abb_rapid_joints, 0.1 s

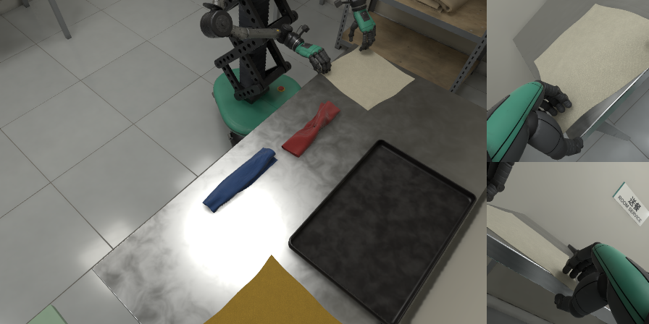R joints 31 44 -83 107 -52 -72 108, 458 -119 -1, 68 -4 -73, 73 -3 68, 35, tips 15 22 125, 21 72 125, 4 72 125, -13 73 122, -27 74 109. L joints 39 39 -58 108 26 -67 46, 479 86 25, -4 -1 -100, -97 24 3, 51, tips 15 -14 124, 21 -80 125, 4 -80 125, -13 -81 122, -28 -83 110. Torso joints 292. Base. Camera 1024 -1214 1042, -39 42 -82, 73 68 0
T_ROB_R: MoveAbsJ [30.8,43.7,-83.1,107.3,-52.5,-72.0,107.5], vmax, fine, tool0;
T_ROB_R: g_MoveTo 34.7;
T_ROB_R: Set_thumb [14.9,22.1,124.6];
T_ROB_R: Set_index [20.8,71.8,125.4];
T_ROB_R: Set_middle [3.6,71.8,125.3];
T_ROB_R: Set_ring [-12.7,72.6,121.7];
T_ROB_R: Set_little [-27.5,74.2,109.4];
T_ROB_L: MoveAbsJ [39.3,39.1,-58.3,107.7,26.0,-67.0,45.8], vmax, fine, tool0;
T_ROB_L: g_MoveTo 51.4;
T_ROB_L: Set_thumb [14.8,-13.7,124.4];
T_ROB_L: Set_index [21.0,-80.2,125.3];
T_ROB_L: Set_middle [4.0,-80.0,125.1];
T_ROB_L: Set_ring [-12.6,-80.8,122.0];
T_ROB_L: Set_little [-28.0,-83.0,109.5];
Set_torso [291.6];
Set_base [0.0,0.0,0.0];

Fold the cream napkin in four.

T_ROB_R: MoveAbsJ [30.6,43.5,-83.2,106.6,-52.8,-71.8,108.0], vmax, fine, tool0;
T_ROB_R: g_MoveTo 34.9;
T_ROB_R: Set_thumb [15.0,21.8,124.6];
T_ROB_R: Set_index [21.1,72.0,125.4];
T_ROB_R: Set_middle [3.7,71.2,125.1];
T_ROB_R: Set_ring [-12.7,72.7,121.6];
T_ROB_R: Set_little [-27.4,73.5,109.4];
T_ROB_L: MoveAbsJ [38.9,39.0,-58.5,107.1,25.3,-66.1,45.9], vmax, fine, tool0;
T_ROB_L: g_MoveTo 51.5;
T_ROB_L: Set_thumb [14.9,-13.4,124.4];
T_ROB_L: Set_index [21.0,-80.8,125.3];
T_ROB_L: Set_ring [-12.6,-81.0,122.0];
T_ROB_L: Set_little [-27.9,-83.2,109.5];
